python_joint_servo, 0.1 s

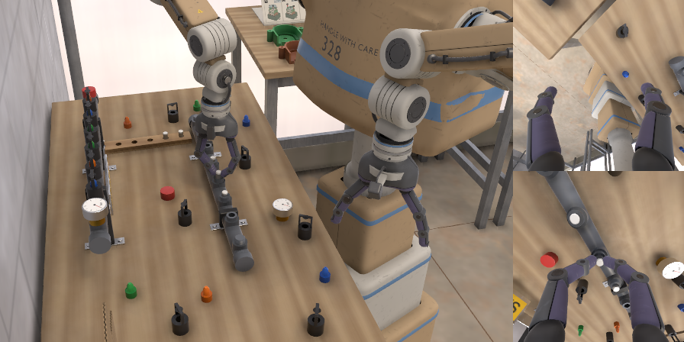R joints 98 20 -113 115 -69 -2 56, 318 -168 72, 0 0 -100, -60 80 0, 7, tips 0 -10 146, 0 13 146. L joints 129 42 -122 135 -67 16 -61, 290 277 188, 0 0 -100, 50 -87 0, 126, tips 0 75 146, 0 -74 147. Torso joints 564. Base. Camera 938 791 840, -50 -66 -56, -80 60 1
right.servo_j([1.704, 0.346, -1.967, 2.009, -1.200, -0.041, 0.984])
right.gripper.move(0.007)
right.move_thumb(0.000, -0.010, 0.146)
right.move_index(0.000, 0.013, 0.146)
left.servo_j([2.244, 0.728, -2.131, 2.364, -1.171, 0.271, -1.068])
left.gripper.move(0.126)
left.move_thumb(0.000, 0.075, 0.146)
left.move_index(0.000, -0.074, 0.147)
torso.move(0.564)
base.move(0.000, 0.000, 0.000)

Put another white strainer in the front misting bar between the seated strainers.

right.servo_j([1.698, 0.349, -1.971, 2.010, -1.197, -0.050, 0.981])
right.gripper.move(0.000)
right.move_thumb(0.000, 0.000, 0.141)
right.move_index(0.000, -0.001, 0.140)
